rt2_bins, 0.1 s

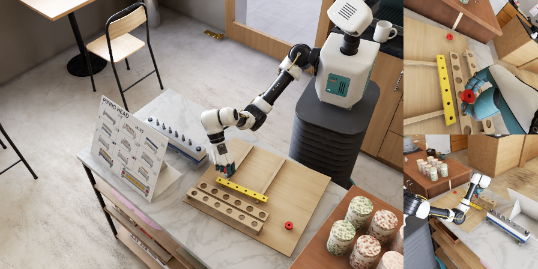R 583 -264 932, -1 0 -100, 64 77 -1, 24, tips 16 26 124, 24 65 126, 6 65 125, -10 43 56, -22 42 51. Base. Camera 1431 194 2160, -57 -38 -73, -50 86 -6

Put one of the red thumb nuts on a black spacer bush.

0 121 110 131 128 128 126 229 128 128 128 128 128 128 128 128 128 128 128 128 128 128 128 128 128 128
